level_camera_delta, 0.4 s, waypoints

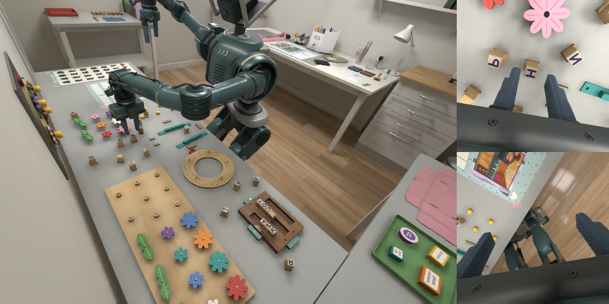R -344 316 1160, 0 100 1, 9 -1 100, 110. L -320 539 684, -1 100 -1, 68 1 73, 34. Base. Camera 598, 9 66 74, 99 -13 0

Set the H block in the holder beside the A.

R500500500 L499528499500502500500 B500500500
